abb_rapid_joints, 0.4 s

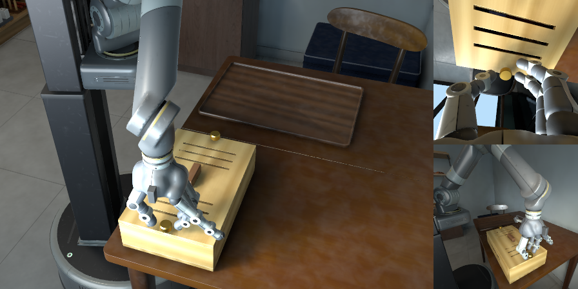R joints 48 39 -32 102 13 55 -99, 232 -527 128, 1 0 -100, 99 -15 1, 39, tips 0 -32 176, 30 30 178, 0 30 178, -30 125 157. Torso joints 731. Base. Camera 357 -1231 936, -1 77 -64, 100 2 1
MoveAbsJ [48.0,38.8,-31.6,101.7,13.3,54.7,-99.3], vmax, fine, tool0;
g_MoveTo 38.8;
Set_thumb [0.0,-32.2,175.8];
Set_index [30.3,29.9,178.3];
Set_middle [0.0,30.0,178.3];
Set_ring [-30.3,124.8,157.0];
Set_torso [730.6];
Set_base [0.0,0.0,0.0];

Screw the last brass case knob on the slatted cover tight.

MoveAbsJ [58.8,36.6,-17.5,100.9,1.9,52.6,-140.2], vmax, fine, tool0;
g_MoveTo 39.3;
Set_thumb [0.0,-32.7,175.4];
Set_index [30.3,29.8,178.4];
Set_middle [0.0,30.5,178.1];
Set_ring [-30.3,123.9,157.2];
Set_base [-0.1,0.0,0.0];
